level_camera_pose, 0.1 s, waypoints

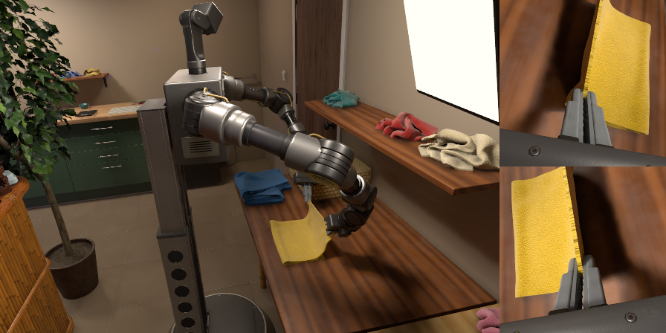R 255 715 1002, -26 77 58, 96 20 17, 4. L 211 715 1249, -3 73 -68, -96 -20 -17, 3. Base. Camera 822, -2 40 92, 100 6 0
R564679501474577558596520517004 L553679562497573432404480483003 B500500500

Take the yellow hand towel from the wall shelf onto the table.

R571686503474577558597520517005 L560686565499576435403484482001
